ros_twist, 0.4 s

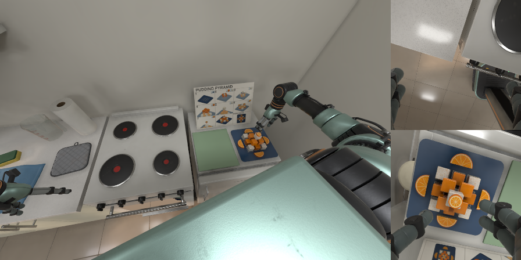R 378 -586 189, -10 5 -99, -5 100 5, 59, tips 0 -38 145, 12 37 147, -12 37 146. L 419 456 244, 0 0 -100, 0 -100 0, 126, tips 0 75 145, 12 -74 147, -12 -74 147. Base. Head -24 54. Camera 120 -30 790, 54 -24 -81, -41 -91 0

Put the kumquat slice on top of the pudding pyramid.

finished: true
